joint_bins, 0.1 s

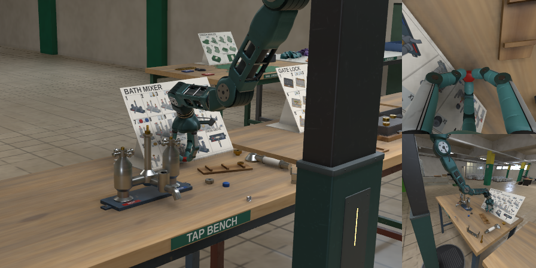R joints 5 26 61 -35 -66 -116, 558 -98 892, 0 0 -100, -50 87 0, 15, tips 0 -15 152, 13 7 151, -15 9 152. Torso joints 825. Base. Camera -918 1283 1465, 69 -68 -24, -70 -72 1

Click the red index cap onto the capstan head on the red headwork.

122 128 140 128 114 128 0 128 129 127 127 128 126 130 128 127 128 128 128 128
